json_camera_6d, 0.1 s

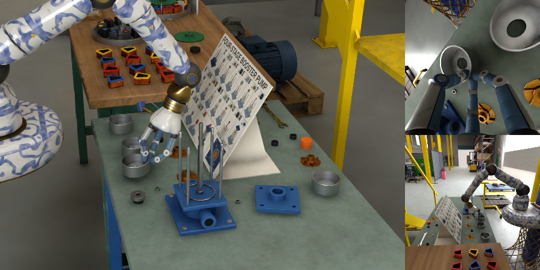R -144 63 1829, -42 88 20, 75 21 63, 3, tips 0 -13 147, 6 5 145, -6 5 145. Base. Camera 958, 2 -88 -47
{"arm": {"position": [-0.144, 0.063, 1.829], "rotation": [-0.513, -0.415, 0.751, 0.749, 0.211, 0.628], "gripper": 0.003, "thumb": [0.000, -0.013, 0.147], "index": [0.006, 0.005, 0.145], "middle": [-0.006, 0.005, 0.145]}, "base": [0.000, 0.000, 0.000]}

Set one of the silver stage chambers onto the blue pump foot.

{"arm": {"position": [-0.139, 0.032, 1.805], "rotation": [-0.565, -0.406, 0.718, 0.722, 0.179, 0.669], "gripper": 0.000, "thumb": [0.000, -0.001, 0.141], "index": [-0.003, -0.002, 0.139], "middle": [0.003, -0.002, 0.139]}, "base": [0.000, 0.000, 0.000]}
